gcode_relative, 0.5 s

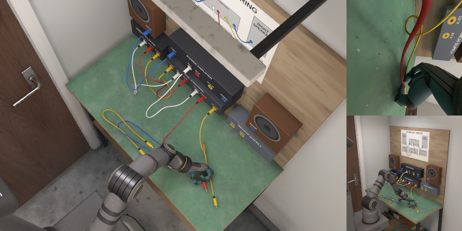R 505 -59 3, -21 -65 -73, 93 -36 5, 9, tips 14 25 91, 15 55 91, 5 36 62. Base. Camera 158 -264 1593, 26 29 -92, 74 -67 0

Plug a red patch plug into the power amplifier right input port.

G91 G1 X0.0 Y0.0 Z0.0 A0.0 B0.0 C0.0 S1.0
M100 (thumb) 0.2 5.3 -0.5
M100 (index) 0.7 -4.8 -0.3
